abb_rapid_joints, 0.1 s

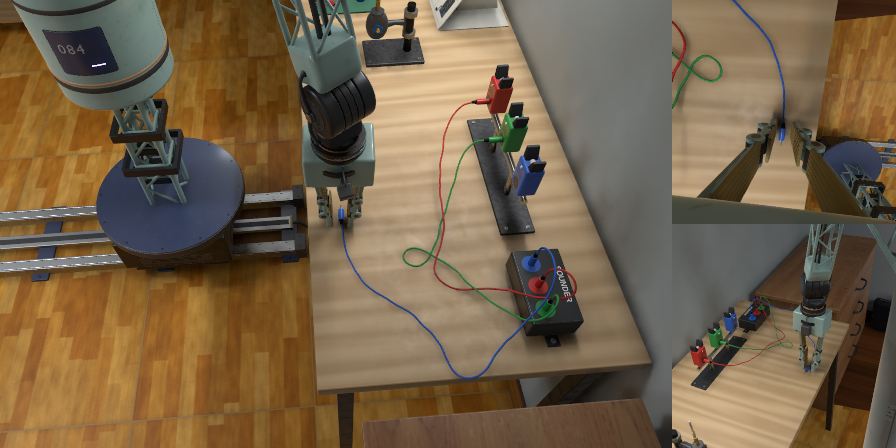R joints -45 59 104 12 21 -143, 529 544 26, -10 1 -99, -6 -100 0, 28. Torso joints 253. Camera 1164 513 920, -56 2 -82, 6 100 -2
MoveAbsJ [-45.5,58.9,104.0,12.1,21.5,-142.8], vmax, fine, tool0;
g_MoveTo 28.1;
Set_torso [252.6];

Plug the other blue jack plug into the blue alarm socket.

MoveAbsJ [-45.5,58.9,104.0,12.2,21.5,-142.9], vmax, fine, tool0;
g_MoveTo 18.1;
